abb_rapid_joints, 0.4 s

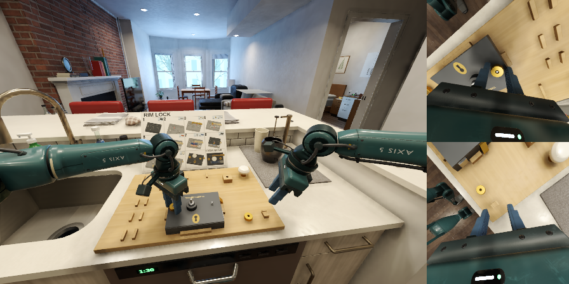R joints 125 62 -123 115 -76 62 -19, 452 -237 1025, 23 25 -94, 90 -42 11, 41. L joints 99 23 -100 88 -82 83 -161, 488 70 975, 0 -1 -100, 71 70 0, 34. Torso joints 397. Base. Camera 121 -11 1359, 90 -11 -41, -13 -99 0
T_ROB_R: MoveAbsJ [125.4,61.9,-123.4,114.8,-75.8,62.4,-18.9], vmax, fine, tool0;
T_ROB_R: g_MoveTo 40.6;
T_ROB_L: MoveAbsJ [98.7,22.9,-99.9,88.3,-81.7,83.4,-161.3], vmax, fine, tool0;
T_ROB_L: g_MoveTo 34.1;
Set_torso [396.6];
Set_base [0.0,0.0,0.0];

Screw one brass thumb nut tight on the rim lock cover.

T_ROB_L: MoveAbsJ [100.2,22.4,-102.0,87.9,-80.0,82.1,-138.5], vmax, fine, tool0;
Set_base [0.1,-0.1,0.0];
